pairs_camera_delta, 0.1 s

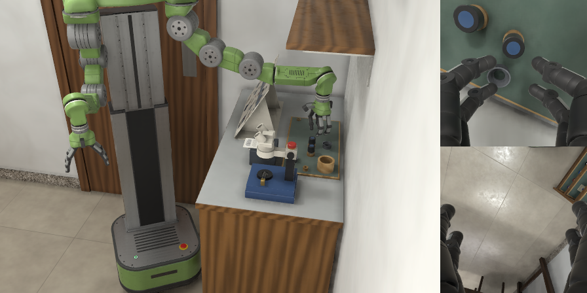R -512 65 1806, 1 84 54, 96 -16 24, 126, tips 18 -74 147, 18 74 147, -18 74 147, -18 -74 147. L 433 -73 2065, 1 84 54, -31 -51 80, 38, tips 19 27 146, 18 -27 147, -18 -28 146, -18 27 146. Base. Camera 1155, -1 -84 -54

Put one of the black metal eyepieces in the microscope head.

R: position x=-2 y=+6 z=-4 rotation rx=+0.3 ry=+0.1 rz=-0.1 index index_x=+0 index_y=+0 index_z=+0 middle middle_x=+0 middle_y=+0 middle_z=+0 | L: position x=-3 y=+3 z=-6 rotation rx=+0.3 ry=+0.1 rz=-0.1 thumb thumb_x=+0 thumb_y=-1 thumb_z=+0 index index_x=+0 index_y=+0 index_z=+0 middle middle_x=+0 middle_y=+0 middle_z=+0 ring ring_x=+0 ring_y=+0 ring_z=+0 | base forward=+1 left=-1 turn_left=-0.1
